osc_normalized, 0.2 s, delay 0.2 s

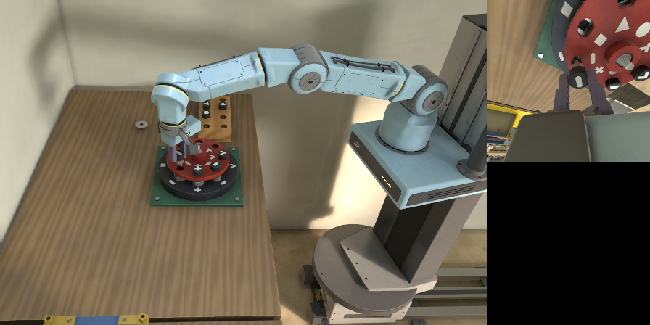R 774 -10 123, -1 0 -100, -86 -51 1, 24. Camera 926 880 880, -28 -71 -65, -95 30 7

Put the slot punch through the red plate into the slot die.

[0.000, 0.000, 0.000, 0.000, 0.000, 0.000, 1.00]
